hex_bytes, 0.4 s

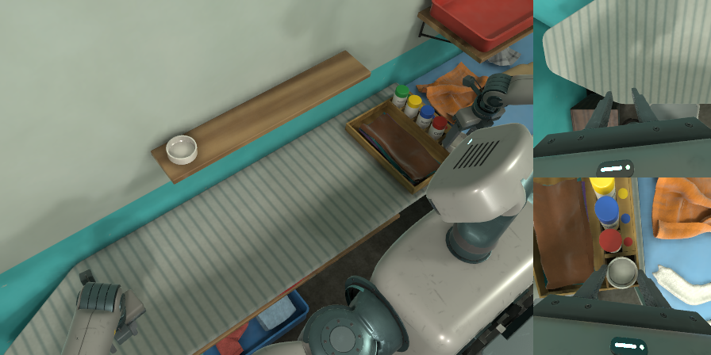R 595 1251 1010, -6 98 17, 93 0 36, 71. L -299 1180 380, -7 99 8, 72 0 69, 45. Base. Camera 1312, 1 82 57, 100 -2 0

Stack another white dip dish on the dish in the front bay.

8007F480C80080080077D800800800800800800A5A800800800
